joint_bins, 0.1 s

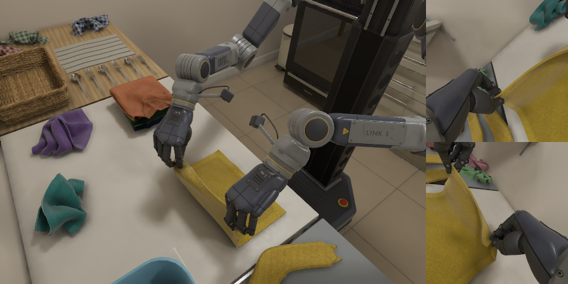R joints 1 50 -31 60 32 -57 -11, 672 6 880, 16 11 -98, 80 57 19, 0, tips 13 43 124, 22 50 126, 1 51 126, -12 47 122, -27 49 109. L joints 43 65 -81 82 29 -58 43, 652 224 894, 20 7 -98, -98 0 -20, 0, tips 17 -41 124, 22 -52 126, 6 -52 126, -13 -47 121, -28 -49 109. Torso joints 558. Base. Camera 853 434 1415, -39 -58 -71, -83 56 0

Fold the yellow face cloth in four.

133 115 128 143 125 134 127 0 128 128 128 128 128 128 128 128 128 128 128 128 128 128 128 139 119 123 142 111 130 135 0 128 128 128 128 128 128 128 128 128 128 128 128 128 128 128 130 128 128 128
